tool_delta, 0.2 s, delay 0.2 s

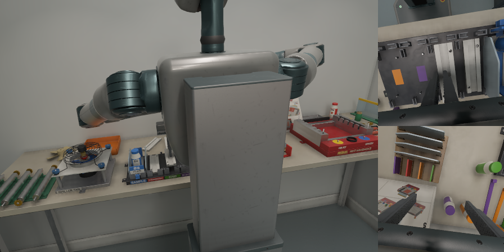R 258 432 1232, 0 100 0, -98 0 -18, 128. L -109 535 967, -1 100 0, -98 -1 -17, 11. Base. Camera 601, -2 38 93, 100 6 0

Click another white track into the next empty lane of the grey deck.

R500500500500500500500 L501501510501500500489 B500500500
